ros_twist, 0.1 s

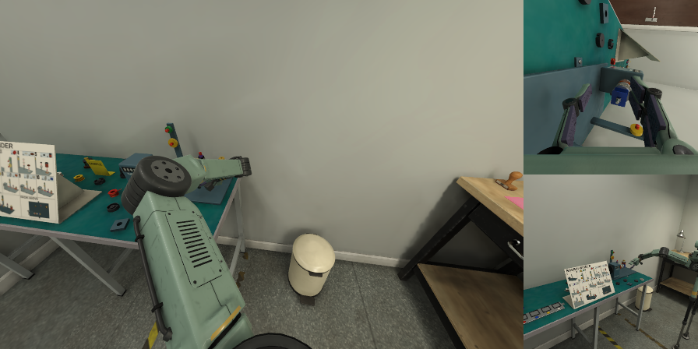R 768 400 111, -7 95 -29, -11 28 95, 62. Base. Camera 243 12 552, 80 11 -58, 14 -99 0

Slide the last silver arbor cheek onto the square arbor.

twist: {linear: {x: -0.097, y: -0.004, z: -0.007}, angular: {x: -0.73, y: -0.25, z: 0.21}}
gripper: {position: 0.062}
cmd_vel: {linear: {x: 0.000, y: 0.000}, angular: {z: 0.00}}
